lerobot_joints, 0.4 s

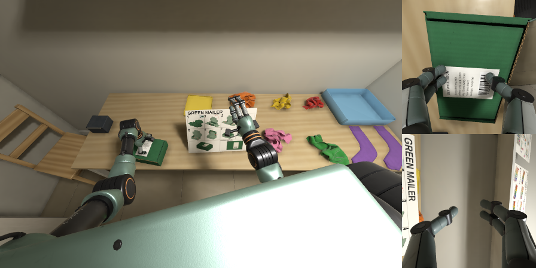R joints -32 7 140 1 -16 -1, 470 -234 450, 100 7 3, -4 10 99, 39, tips 0 -29 145, 12 28 146, -12 27 146. L joints 29 -1 54 0 -81 -23, 567 224 88, 3 -1 -100, -92 40 -4, 72, tips 0 40 145, 12 -50 146, -12 -50 146. Torso joints 891. Base. Camera 119 -17 858, 51 -12 -85, -23 -97 0
{"right_j1.pos": -31.8, "right_j2.pos": 6.7, "right_j3.pos": 140.1, "right_j4.pos": 0.6, "right_j5.pos": -16.2, "right_j6.pos": -0.8, "right_grip.pos": 31, "right_thumb_x.pos": 0.0, "right_thumb_y.pos": -29.0, "right_thumb_z.pos": 145.2, "right_index_x.pos": 11.5, "right_index_y.pos": 27.8, "right_index_z.pos": 146.2, "right_middle_x.pos": -11.5, "right_middle_y.pos": 27.3, "right_middle_z.pos": 146.4, "left_j1.pos": 28.5, "left_j2.pos": -1.1, "left_j3.pos": 54.1, "left_j4.pos": -0.3, "left_j5.pos": -80.6, "left_j6.pos": -23.1, "left_grip.pos": 57, "left_thumb_x.pos": 0.0, "left_thumb_y.pos": 39.6, "left_thumb_z.pos": 145.0, "left_index_x.pos": 11.5, "left_index_y.pos": -49.9, "left_index_z.pos": 145.7, "left_middle_x.pos": -11.5, "left_middle_y.pos": -50.0, "left_middle_z.pos": 145.7, "t1.pos": 891.0, "forward.pos": 0.0, "left.pos": 0.0, "turn_left.pos": 0.0}

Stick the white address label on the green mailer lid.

{"right_j1.pos": -31.8, "right_j2.pos": 6.5, "right_j3.pos": 140.2, "right_j4.pos": 1.0, "right_j5.pos": -16.3, "right_j6.pos": -1.3, "right_grip.pos": 31, "right_thumb_x.pos": 0.0, "right_thumb_y.pos": -29.1, "right_thumb_z.pos": 145.1, "right_index_x.pos": 11.5, "right_index_y.pos": 27.9, "right_index_z.pos": 146.1, "right_middle_x.pos": -11.5, "right_middle_y.pos": 27.4, "right_middle_z.pos": 146.4, "left_j1.pos": 32.0, "left_j2.pos": 2.0, "left_j3.pos": 47.8, "left_j4.pos": 2.6, "left_j5.pos": -78.0, "left_j6.pos": -25.2, "left_grip.pos": 63, "left_thumb_x.pos": 0.0, "left_thumb_y.pos": 51.5, "left_thumb_z.pos": 145.1, "left_index_x.pos": 11.5, "left_index_y.pos": -45.4, "left_index_z.pos": 146.4, "left_middle_x.pos": -11.5, "left_middle_y.pos": -45.6, "left_middle_z.pos": 146.3, "t1.pos": 890.8, "forward.pos": 0.2, "left.pos": 0.0, "turn_left.pos": 0.0}
